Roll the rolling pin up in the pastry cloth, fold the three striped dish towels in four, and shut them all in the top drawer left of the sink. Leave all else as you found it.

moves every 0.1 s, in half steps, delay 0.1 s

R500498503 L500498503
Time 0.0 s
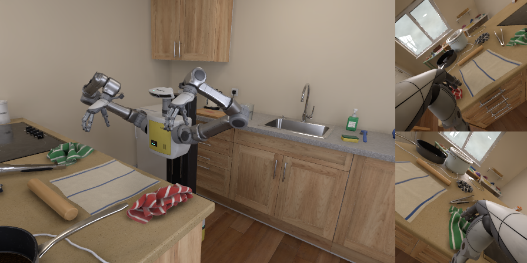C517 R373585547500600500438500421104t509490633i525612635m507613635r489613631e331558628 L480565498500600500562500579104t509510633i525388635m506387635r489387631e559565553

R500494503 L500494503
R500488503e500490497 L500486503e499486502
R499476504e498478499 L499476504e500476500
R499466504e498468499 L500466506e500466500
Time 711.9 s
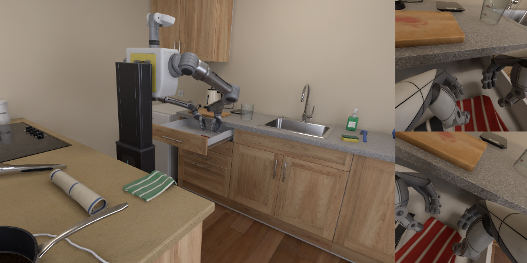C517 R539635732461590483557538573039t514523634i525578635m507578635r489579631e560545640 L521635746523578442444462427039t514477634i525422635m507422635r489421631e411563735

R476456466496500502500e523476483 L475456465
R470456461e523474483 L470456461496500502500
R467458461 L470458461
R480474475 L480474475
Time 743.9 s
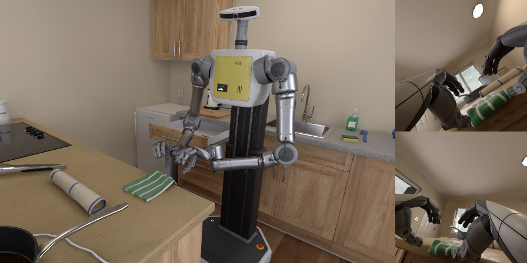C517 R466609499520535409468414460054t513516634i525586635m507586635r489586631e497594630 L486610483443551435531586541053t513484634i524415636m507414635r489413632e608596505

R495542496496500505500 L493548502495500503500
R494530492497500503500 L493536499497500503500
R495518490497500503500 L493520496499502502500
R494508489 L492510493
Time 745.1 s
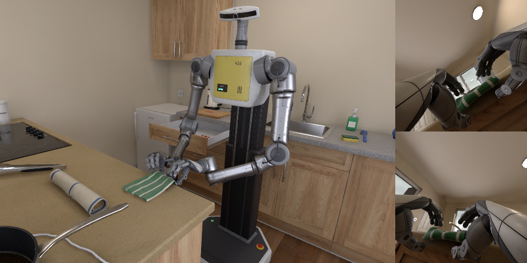C517 R460618488519533407471412463054t513516634i525586635m507586635r489586631e493597615 L478620475442547434529588537053t513484634i524415636m507414635r489413632e597596500

hold
hold
hold
hold
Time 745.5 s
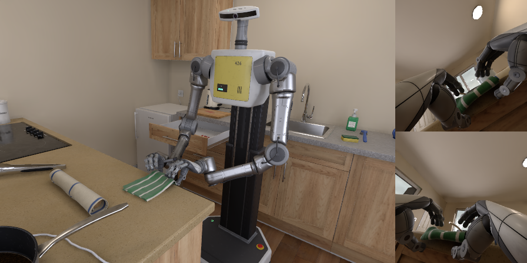C517 R460618486519533407471412463054t513516634i525586635m507586635r489586631e492597613 L477620474442547434529588537053t513484634i524415636m507414635r489413632e596595500

hold
R500500500 L500498497
R498500499
hold
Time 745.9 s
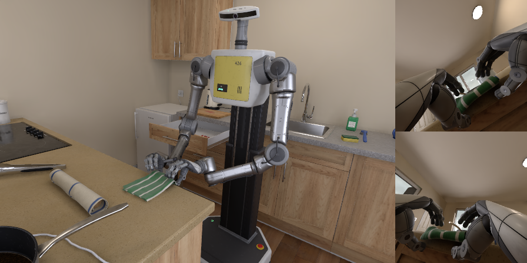C517 R460618486519533407471412463054t513516634i525586635m507586635r489586631e492597613 L477620474442547434529588537053t513484634i524415636m507414635r489413632e596595499

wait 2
Rt501505500i500497500m500497500r500497500 L502498501t501497500i500504500m500503500r500504500
Rt501508500i500493500m500493500r500493500 L500496500t501493500i500507500m500507500r500507500
Rt502511500i500490500m500490500r500490500 Lt502490500i500510500m500510500r500510500
R503496500t502511500i500489500m500490500r500489500 L502494501t502489500i500510500m500510500r500511500
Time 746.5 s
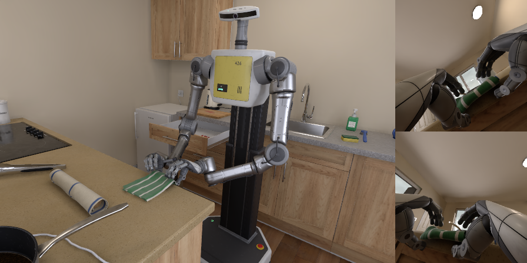C517 R459618486519533407471412463047t514520634i525582635m507583635r489583631e492597613 L477620474442547434529588537047t513481634i524418636m507418635r489417632e595595499

Rt501509500i500489500m500490500r500489500 L502494501t502490500i500511500m500510500r500511500
Rt501509500i500490500m500490500r500490500 Lt502490500i500506500m500510500r500506500
Rt500502500i500495500m500495500r500495500 L500496500t500497500i500506500m500505500r500506499
Rt500502500i500497500m500496500r500497500 L500494500t500497500m500504500
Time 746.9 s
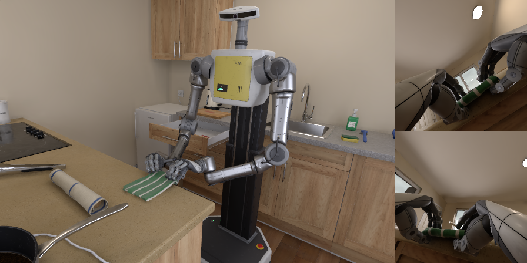C517 R460618486519533407471412463021t516532634i525568636m507569635r489569631e492597613 L476619474442547434529588537021t515468634i524431636m507431635r489430632e596595499

Rt500499500m500499500r500498500 Lt500501500i500502500m500501500r500504500
R503496500t500504499i500497499m500499499r500495500 L503496500t500495499i500503499m500502500r500506500
Rt501509498i499494498m500497499r500494500 Lt501490498i500506498m500503499r500506500
R503498503t501511497i499494498 Lt501489497i499506498m500504499
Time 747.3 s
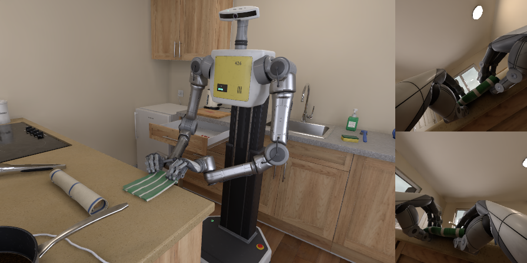C517 R460618486519533407471412463016t516534634i525565635m506566635r489565631e492597613 L476618473442547434529588537015t516466634i525435636m507434635r489435631e596595499

Rt500508498 Lt500492498i499505499r500503500
Rt500505498i500497499m500497499 L502498501t500496499
Rt499503499r500498500 Lt499498500i500502500m500501500r500502500
Rt499503499 Lt499500500i500501500r500502500
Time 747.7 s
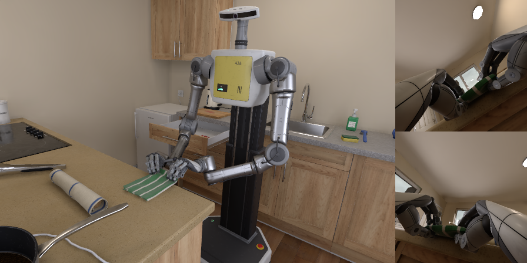C517 R460618486519533407471412463003t517542632i524560634m507563634r489561632e492597613 L476618473442547434529588537003t517458633i524439635m507438635r489441631e596595499

Rt499503500 Lt499501500
Rt499503500i500498500 Lr500502500
Rt499502500r500498499 Lt499502500i501500500r500501500
Rt499500500i500498500r500497499 Lt499502501
Rt500503499i499497499m500498500 Lt500499500i500501500m500501500
Rt500505498i499496499m500497500 Lt500493499i499503499m500502500
Rt500505498 Lt501491497i499504498m500503499
Rt500505498r500497499 Lt500492497i499504498r500501500
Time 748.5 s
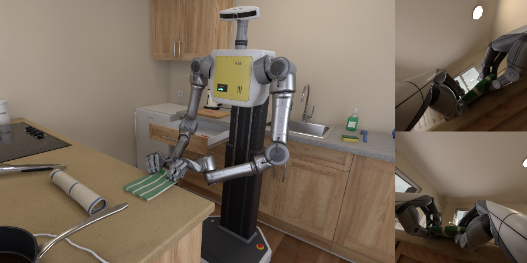C517 R460618486519533407471412463002t517542633i524559634m507562635r489560632e492597613 L476618473442547434529588537003t517459633i524440635m507439635r489443631e596595499

Rt500506498i500496499m500498499 Lt500493498i499505499
Rt500506498 Lt500493498
Rt500506498 Lt500493498
Rt500506499r500496499 Lt500493497m500503499r500501500
Rt500506499 Lt500492498
Rt500506498m500497499 Lt500492498
Rt500507498i499495499 Lt500492498i500505498
Rt500507498 Lt500492497i500506498r500501500
Rt500507498i499495498 Lt500492497m499503499
Rt500508498i499495498m499496499 Lt500492497
Rt500508497 Lt500492497
Rt500508497 Lt500492497
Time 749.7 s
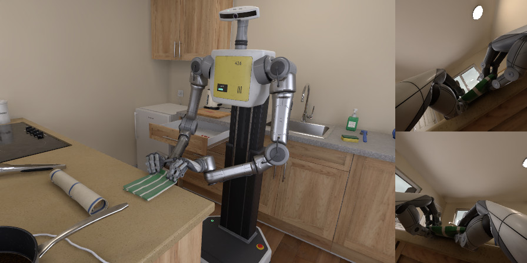C517 R460618486519533407471412463002t517542633i525559635m506561635r489559632e492597613 L476618473442547434529588537001t517458633i525440635m506440635r489444632e596595499

Rt500508497i499494498 Lt500492497
Rt500508498 Lt500492497
Rt500508498 Lt500492497
Rt500508498 Lt500491497
Rt500508497m500496499 Lt500491497
Rt500508497 Lt500491497
Rt500508497 Lt500491497
Rt500509497 Lt500491497
Rt500509497i499494498 Lt500491497
Rt500509497 Lt500491497
Rt500509497 Lt500491497
Rt500509497 Lt500491497
Rt500509497 Lt500491497
Rt501509497 Lt500491497
Rt501509497 Lt500491497
R501486498504500495500t501509497 L501486498503500497500t500491497
R498468496511500491500t500509497 L498466496509500492500t500491497
R498456496513500491500t501509497 L498452496515500489500t500492497
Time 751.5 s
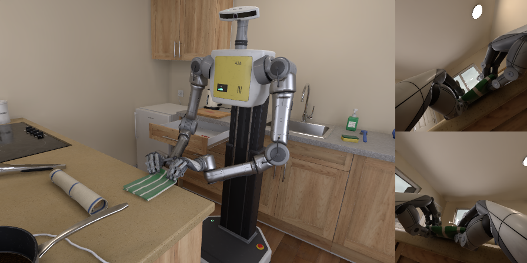C517 R459616486520534408469413461001t517542633i524558635m506560635r489557631e492597614 L476616473443549435530587539001t517458633i525441635m506440635r489445632e596595499

R498456496515500489500t501509497 L498452496515500489500t500492497
R497456497515500489500t501509497r500499500 L498454496513500491500t500492497e503502508
R497458495515500489500t501509497 L497456492513500491500t500491497
R495460493515500489500t501509497m500496498 L497458492515500489500t500491497
